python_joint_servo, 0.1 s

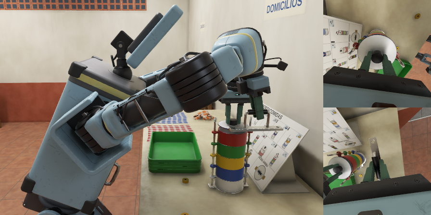R joints 152 39 -101 94 107 -92 55, 533 -205 364, 24 -1 -97, -1 -100 0, 15. L joints 134 5 -90 71 107 -97 -23, 528 -16 284, 0 0 -100, -100 -1 0, 30. Torso joints 410. Base. Camera 189 -928 580, 7 97 -25, 100 -7 0
right.servo_j([2.659, 0.673, -1.770, 1.649, 1.869, -1.600, 0.958])
right.gripper.move(0.015)
left.servo_j([2.345, 0.091, -1.579, 1.236, 1.863, -1.690, -0.403])
left.gripper.move(0.030)
torso.move(0.410)
base.move(0.000, 0.000, 0.000)

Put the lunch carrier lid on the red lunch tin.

right.gripper.move(0.000)
left.servo_j([2.342, 0.092, -1.580, 1.239, 1.860, -1.687, -0.401])
left.gripper.move(0.000)
